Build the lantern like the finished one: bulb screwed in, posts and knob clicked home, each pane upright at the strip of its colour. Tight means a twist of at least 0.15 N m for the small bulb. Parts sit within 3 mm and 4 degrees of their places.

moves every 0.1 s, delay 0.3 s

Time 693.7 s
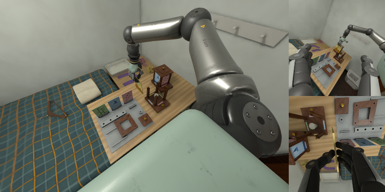C554 R492624386499600500411500454000t500488644i523504646m500504647r477505646e554531351 L392573251542510590585462464126t500576645i523426647m500426647r477426647e390497172 E465553

R525490515502533502500e516495497
R526493515501533502500e517499497
R527495516501533503500
R528497517501533503500
R530499519501533503500
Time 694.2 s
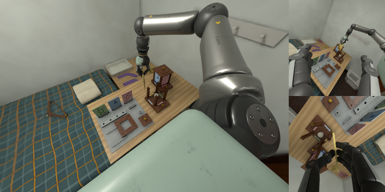C554 R504618394497600504401496516000t500488644i523504646m500504647r477505646e564529349 L392573251542510590585462464126t500576645i523426647m500426647r477426647e389497172 E465553

R532502519501533503500
R532505519501531503500
R530507518501528504500
R523511514501522503500
R512514506501512501500e502504500
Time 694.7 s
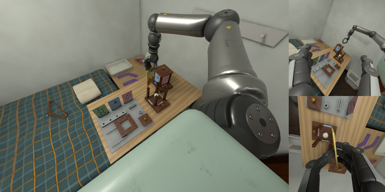C554 R520619404495600508429491570000t500488644i523504646m500504647r477505646e575534347 L391573251542510590585462464126t500576645i523426647m500426647r477426647e389497172 E465553

R503510501501505500500e498502501
R500504499
hold
hold
hold
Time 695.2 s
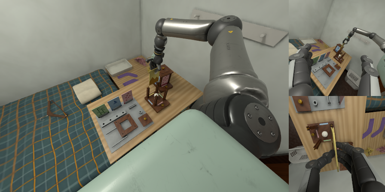C554 R527624408494599510447488584000t500488644i523504646m500504647r477505646e578537347 L391572251542510590585462464126t500576645i523426647m500426647r477426647e389497172 E465553

R501500498500499501500
R501503498500497501500
R501504499
R501504499500499500500
R500504499
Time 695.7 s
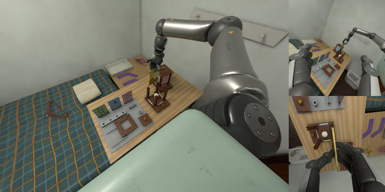C554 R527625408493599510445488583000t500488644i523504646m500504647r477505646e579537347 L391572251542510590585462464126t500576645i523426647m500426647r477426647e389497172 E465553

R500504499
R500504499
R501504499
R501504498
R501504498
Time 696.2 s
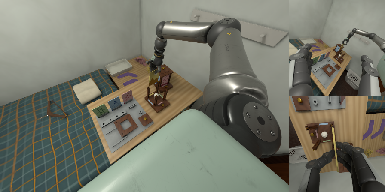C554 R527628408493599510445488582000t500488644i523504646m500504647r477505646e578538347 L391572251542510590585462464126t500576645i523426647m500426647r477426647e389497172 E465553

R501504499
R501504499
R500504499
R500503499
R500504499i500497499r500496499
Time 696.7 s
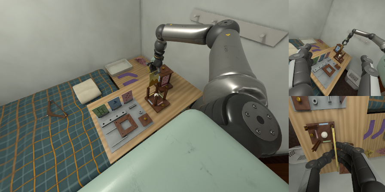C554 R527631408493599510445488582000t500488644i523504646m500504647r477505646e578540347 L391572251542510590585462464126t500576645i523426647m500426647r477426647e389497172 E465553

R501504499
R501503499
hold
hold
hold
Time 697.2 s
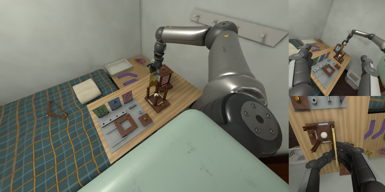C554 R527633408493599510445488582000t500488644i523505646m500504647r477505646e578541348 L391572251542510590585462464126t500576645i523426647m500426647r477426647e389497172 E465553

hold
R500510498
R500522498
R500533499
R500539500e491514504
R501541499
R500540499500499501500
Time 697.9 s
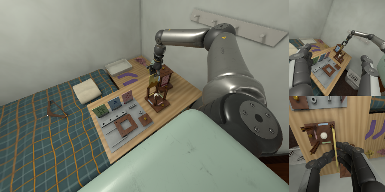C554 R526640408493599510445488582000t500488644i523505647m500504647r477505646e576545349 L391572251542510590585462464126t500576645i523426647m500426647r477426647e389497172 E465553

R500539498
R500536498
R499527498
R499518498
R499511498
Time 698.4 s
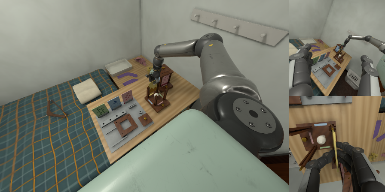C554 R526662408493599510444488582000t500488644i523505647m500504647r477505646e571554350 L391571251542510590585462464126t500576645i523426647m500426647r477426647e390496172 E465553

R499506498
R499502498
R499500499500500500500
hold
hold
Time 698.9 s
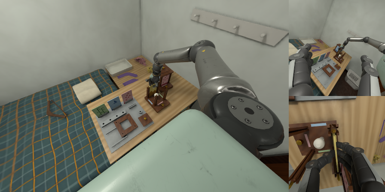C554 R526670408493599510444488582000t500488644i523505647m500504646r477505647e569558351 L391571251542510590585462464126t500576645i523426647m500426647r477426647e390496172 E465553

R499499498t500507497m500496498
R499497498t500502499i500499499m500498499r500499499
R500491498t500499500i500501500m500501500r500501500
R499482497
R494470495t500499500i500501500m500501500r500501500
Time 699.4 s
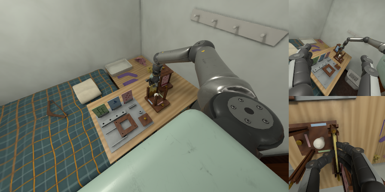C554 R526670408493599510444488582000t500488644i523505647m500505647r477505647e569558351 L391572251542510590585462464126t500576645i523426647m500426647r477426647e390496172 E465553

R488464493t500499500i500501500m500501500r500501500
R475469489t500497500i500503500m500503500r500503500
R461478486t500493500i500509500m500509500r500510500e479489504
R452486485t500490500i500513500m500513500r500513500
R451491484t500488500i500515500m500515500r500515500
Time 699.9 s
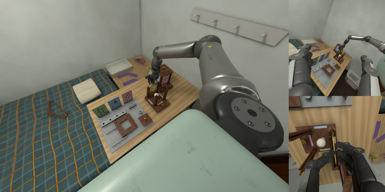C554 R520656406492599510444487582003t500486645i523507647m500507647r477507647e571551351 L391571251542510590585462464126t500576645i523426647m500426647r477426647e390496172 E465553

R451495483
R452497483t500495500r500506500
R453501483t500499500e460503501
R453505483t500501500e457504500
R452510484e455508496
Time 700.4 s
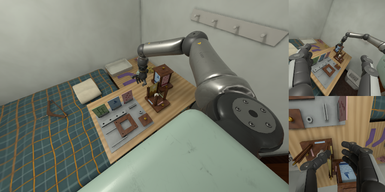C554 R493652398493599510444488582031t500473645i523523647m500522647r477523647e555550353 L392572251542510590585462464126t500576645i523426647m500426647r477426647e390496172 E465553

R455515485
R463520487t500501500
R473522491
R485521496
R495515500
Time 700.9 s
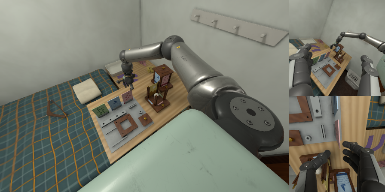C554 R469659390493599509444488582032t500474645i523524647m500523647r477523647e533555352 L392572251542510590585462464126t500576645i523426647m500426647r477426647e390496172 E465553

R501508500
hold
hold
R501499500
R501500500t500501500i500498500m500498500r500498500
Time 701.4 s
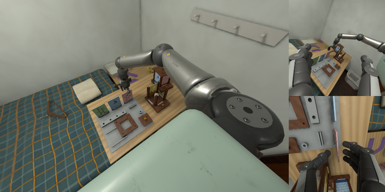C554 R464666389493599509444488582031t500474645i523524647m500523647r477523647e527560350 L392572251542510590585462464126t500576645i523426647m500426647r477426647e390496172 E465553

R501505501501500500500t500505500i500495500m500495500r500495500
R501511503
R501516503501500500500i500495500m500495500r500495500
R501519502t500504500i500495500m500495500r500495500
R501517502t500504500i500495500m500495500r500495500
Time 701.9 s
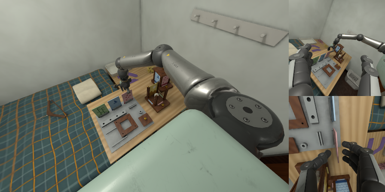C554 R464668390493599510444487582025t500477645i523520647m500520647r477520647e526562349 L392572251542510590585462464126t500576645i523426647m500426647r477426647e390496172 E465553

R501513501t500504500i500495500m500495500r500495500
R501505500t500504500i500495500m500495500r500495500
Rt500504500i500495500m500495500r500495500
Rt500504500i500495500m500495500r500495500
Rt500504500i500495500m500495500r500495500
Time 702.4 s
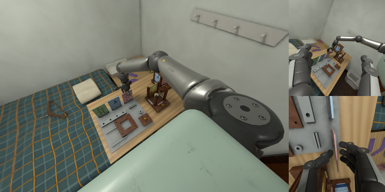C554 R464676391493599511444487582013t500482645i523514647m500513647r477513647e523568347 L392572251542510590585462464126t500576645i523426647m500426647r477426647e390496172 E465553

Rt500504500i500495500m500494500r500495500
Rt500504500i500495500m500495500r500495500
Rt500504501
Rt500501499i500499499m500499499r500499499
Rt500505497i500497498m500497498r500498498
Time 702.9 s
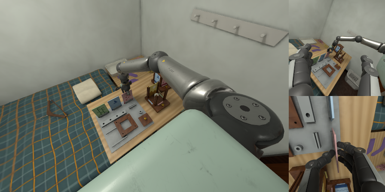C554 R464676391493599511444487582002t500487645i523507647m500507647r477507647e523568347 L392572251542510590585462464126t500576645i523426647m500426647r477426647e390496172 E465553

Rt500509495i500495497m500495497r500496497
Rt500510496r500495498
Rm500495498
R501495500t500509496
R501487499
R503476499e507483504
R507466499e512477507
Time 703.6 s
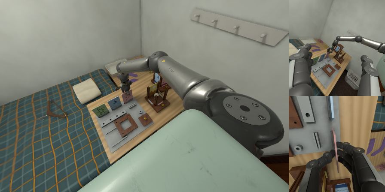C554 R464676391493599511444487582000t500489644i523506646m500506646r477506646e523567347 L392572251542510590585462464126t500576645i523426647m500426647r477426647e390496172 E465553

R513459499e519473508
R520456498e526473509
R526456497e531472508
R529456497e533474505
R531458497e535476503
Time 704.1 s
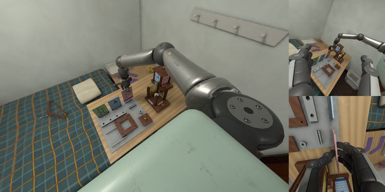C554 R467660391493599511444487582000t500489644i523506646m500506646r477506646e533555352 L392572251542510590585462464126t500576645i523426647m500426647r477426647e391496172 E465553

R534461497e535479501
R537464497e535482499
R540468496e539483496
R544472496499499500500
R547476496
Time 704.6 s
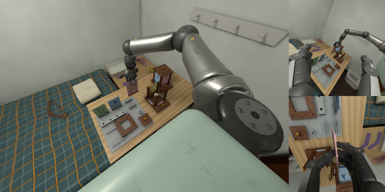C554 R483638389493599511444486582000t500489644i523506646m500506646r477506646e554542353 L392572251542509590585462464126t500576645i523426647m500426647r477426647e390497172 E465553

R548481496e539491490
R549485496e539489487
R550487496e540494485
R550489495
R550490495
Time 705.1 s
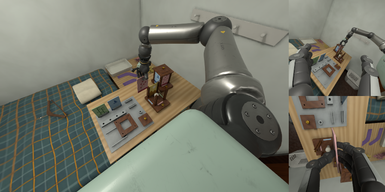C554 R507625387492599511443487581000t500489644i523506646m500506646r477506646e578535347 L391571251542510590585462464126t500576645i523426647m500426647r477426647e390496172 E465553

R551492496
R547495496
R540500496499500499500
R528506497
R513511499
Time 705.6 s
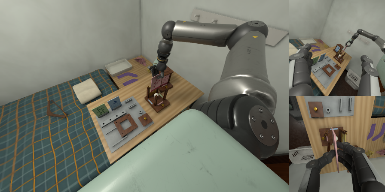C554 R534620385492599511443487581000t500489644i523506646m500506646r477506646e601540336 L391572251542510590585462464126t500576645i523426647m500426647r477426647e390496172 E465553

R504510499
R500504499
hold
hold
hold
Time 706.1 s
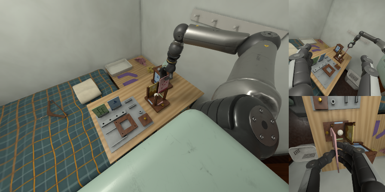C554 R544624384493599510443488581000t500489644i523506646m500506646r477506646e605543332 L391572251542510590585462464126t500576645i523426647m500426647r477426647e389496172 E465553

hold
hold
R500501499502500501500
R500504498503501502500
R501505497
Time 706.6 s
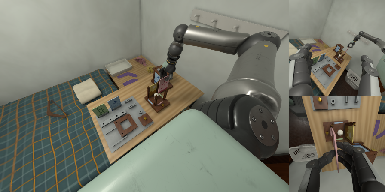C554 R544624384493599510443488581000t500489644i523506646m500506646r477506646e605543333 L391572251542510590585462464126t500576645i523426647m500426647r477426647e389496172 E465553

R501504498
R501504499
R500505499
R500505499
R500505499
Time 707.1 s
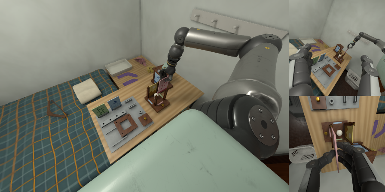C554 R544627383491599513444485582000t500489644i523506646m500506646r477506646e607545331 L391572251542510590585462464126t500576645i523426647m500426647r477426647e389496172 E465553

R501504499
R501504499
R501504498
R500504498
R500505499
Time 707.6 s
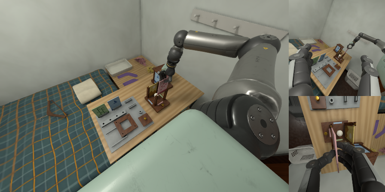C554 R544630383491599513444485582000t500489644i523506646m500506646r477506646e606546331 L391572251542510590585462464126t500576645i523426647m500426647r477426647e390496172 E465553

R500504499
R501502499
hold
Ri500497499m500494498r500494498
hold
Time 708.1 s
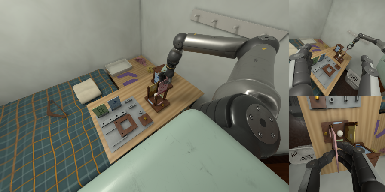C554 R544633383492599513444485582000t500489644i523506646m500506646r477506646e606546332 L391572251542510590585462464126t500576645i523426647m500426647r477426647e390496172 E465553

hold
hold
R500499499
R499499499
hold
hold
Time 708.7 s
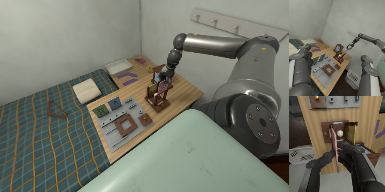C554 R544633383491599513444485582000t500489644i523506646m500505647r477505647e606546332 L391572251542510590585462464126t500576645i523426647m500426647r477426647e390496172 E465553

hold
R501510498
R501522498
R500533499
R500538500
R500542499
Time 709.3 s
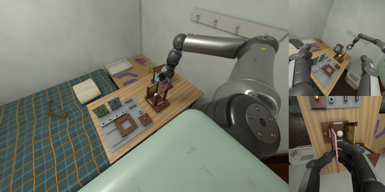C554 R543636383492599512444485582000t500489644i523506646m500505647r477505647e606547332 L391572251542510590585462464126t500576645i523426647m500426647r477426647e390496172 E465553

R500541499
R500540499
R500536499
R500527499
R500518500
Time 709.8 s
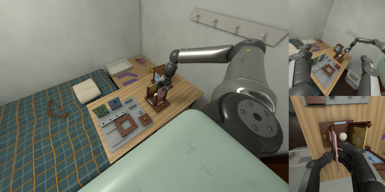C554 R543658384492599512444485582000t500489644i523506646m500505647r477505647e600552336 L391572251542510590585462464126t500576645i523426647m500426647r477426647e390496172 E465553

R500511500
R500506499
R500503499
hold
hold
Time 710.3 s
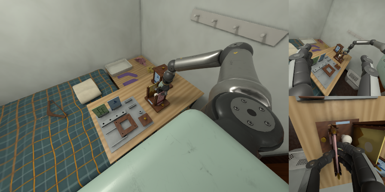C554 R543670384492599513444485582000t500488644i523506646m500505647r477505647e597555339 L391572251542510590585462464126t500576645i523426647m500426647r477426647e389496172 E465553

R500499500t500505498i500498499m500497499r500498499
R500496500t500501500i500499500m500499500r500499500
R501490499t500499500i500501500m500501500r500501500
R500481498r500501500
R495470497500500501500t500499500i500502500m500501500r500501500
R488463495499500501500i500502500m500502500r500502500
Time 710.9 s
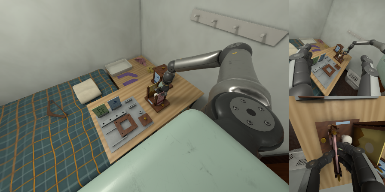C554 R543670384492599513444485582001t500487645i523506647m500506647r477506647e598554338 L391572251542510590585462464126t500576645i523426647m500426647r477426647e389496172 E465553

R472468494498500501500t500496499i500506500m500506500r500505500
R457479493498500502500t500492500i500511500m500512500r500512500
R448488493498500502500t500488500i500513500m500514500r500514500
R446493493497500502500t500489500i500512500m500513500r500513500
R447497493497500502500t500493500e461497520
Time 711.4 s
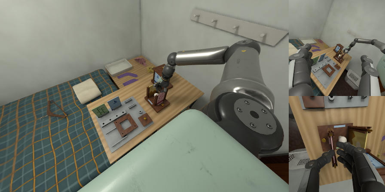C554 R534655382490599511444485582006t500485645i523509646m500509647r477509647e596551340 L391571251542510590585462464126t500576645i523426647m500426647r477426647e389496172 E465553

R447498493498500503500t500497500e459497517
R447498493498500504500t500501500i500502500e459499514
R448499493497500504500t500501500
R447500493497500503500
R447501493498500503500
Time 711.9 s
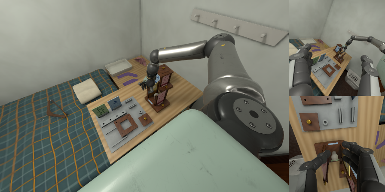C554 R505652379485599507445486582032t500474645i523523646m500523647r477523647e575550349 L391572251542510590585462464126t500576645i523426647m500426647r477426647e390496172 E465553

R447502493498499503500
R447503494498499504500e455507504
R448506493498500504500e454508501
R449507493498500503500e453509497
R450510494498500503500e452511494
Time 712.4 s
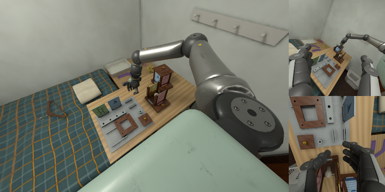C554 R475652376479598501445487583031t500474645i523523646m500524647r477523647e552553353 L391571251542510590585462464126t500576645i523426647m500426647r477426647e390496172 E465553

R450514494498500503500
R457517494499500502500
R466519495499500502500
R479518497
R492514499
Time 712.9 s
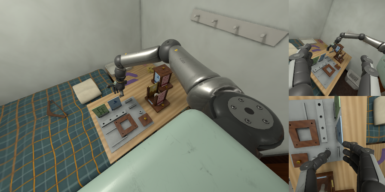C554 R447659373475597497446488583031t500474645i523523646m500524647r477523647e527560350 L392572251542510590585462464126t500576645i523426647m500426647r477426647e390496172 E465553

R499507500
hold
hold
R501499499
R501501499t500502500i500499500m500498500r500498500
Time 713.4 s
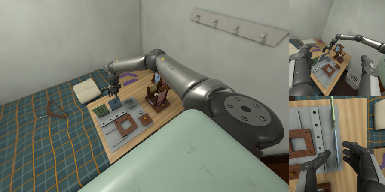C554 R438667372474596496446488583031t500474645i523523646m500524647r477523647e519565347 L392572251542510590585462464126t500576645i523426647m500426647r477426647e390496172 E465553

R500509499500501501500t500505500i500495500m500495500r500495500
R499517500501501501500
R497521500t500505500i500495500m500494500r500495500
R496519499t500505500i500495500m500494500r500495500
R498511499t500505500i500495500m500494500r500495500
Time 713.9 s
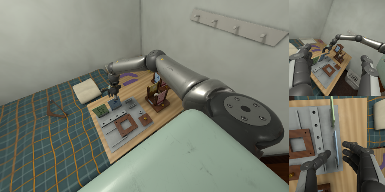C554 R438669372473596497447488584027t500477645i523521646m500521647r477521647e518568346 L392572251542510590585462464126t500576645i523426647m500426647r477426647e390496172 E465553

Rt500505500i500495500m500494500r500495500
Rt500505500i500495500m500494500r500495500
Rt500505500i500495500m500494500r500495500
Rt500505500i500495500m500494500r500495500
Rt500505500i500495500m500494500r500494500
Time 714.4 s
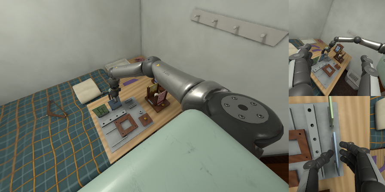C554 R436676372473596497447487584012t500483645i523514647m500513647r477514647e515571344 L392572251542510590585462464126t500576645i523426647m500426647r477426647e391496172 E465553

Rt500505500i500495500m500495500r500494500
Rt500502500i500495500m500498500r500495500
Rt500502499i500499499m500497498r500499499
Rt500506497i500498499m500495498r500498498
Rt500511495i500497498m500494497r500496497
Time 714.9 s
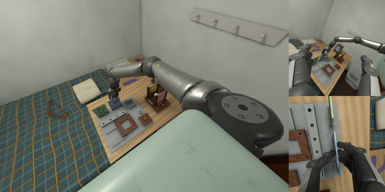C554 R436676372473596498447487584001t500489645i523508647m500507648r477507647e515571344 L392572251542510590585462464126t500576645i523426647m500426647r477426647e390496172 E465553

Rt500511495
Ri500495498m500493497r500495498
hold
hold
R503499500
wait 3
R502490499
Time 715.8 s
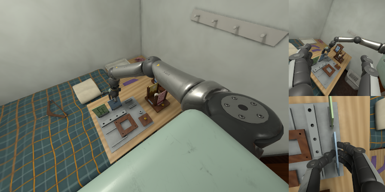C554 R437676372473596498447487584000t500490645i523507646m500506647r477506646e516571344 L392572251542510590585462464126t500576645i523426647m500426647r477426647e390496172 E465553

R503480499500499500500e504486505
R506471501503493500500e508478508
R511468501505485500500e512474509
R519470502508476499500
R525476503509470499500
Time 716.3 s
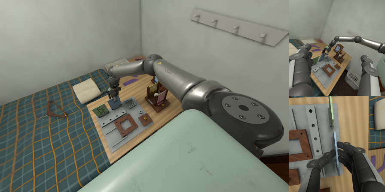C554 R437671372473596498445487583000t500490645i523507646m500506647r477506646e519566346 L392572251542510590585462464126t500576645i523426647m500426647r477426647e391496172 E465553

R526481503510468498500
R525483504510468498500
R524485503510468498500e513477503 Le500501500
R524487503509468498500e512478502
R523488503509468498500e510481501
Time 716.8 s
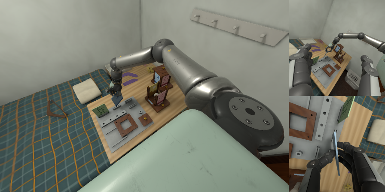C554 R447657374475597501412477543000t500490645i523507646m500506647r477506646e529552351 L392572251542510590585462464126t500576645i523426647m500426647r477426647e390496172 E465553

R522488503509467497500e511484501
R522488504509467497500e512488501
R522489503509467496500e517495502
R521488503509467496500e515493501
R521489503509467496500r500496499e515494501
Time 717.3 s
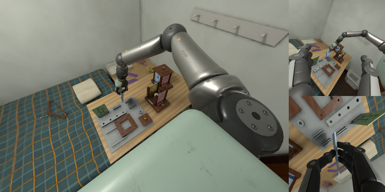C554 R459651376478597505404479480000t500490645i523507646m500506647r477506646e537541352 L392572251542510590585462464126t500576645i523426647m500426647r477426647e390496172 E465553

R520489503508468496500e516496501
R520490502508468496500e514495500
R520490502508467495500e514496500
R520489503508467495500
R519489503508468495500e514495499
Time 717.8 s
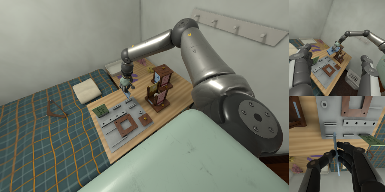C554 R470645377481598509433494426000t500490645i523507646m500506647r477507647e547538352 L392572251542510590585462464126t500576645i523426647m500426647r477426647e390496172 E465553

R520490502507467495500e515496499
R519489502507467494500e514497499
R519489503507467494500e515495498
R519490502507468494500e512496498
R520489503507467493500e515499498
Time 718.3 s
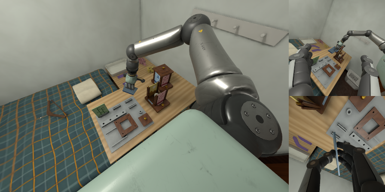C554 R480640379485598513489511401000t500490645i523507646m500506647r477507647e556536352 L392572251542510590585462464126t500576645i523426647m500426647r477426647e390496172 E465553

R520489503506467493500e515499498
R520490503506467493500e516502498
R520489503506467493500
R520489502506467492500
R521488502506467492500e517500496
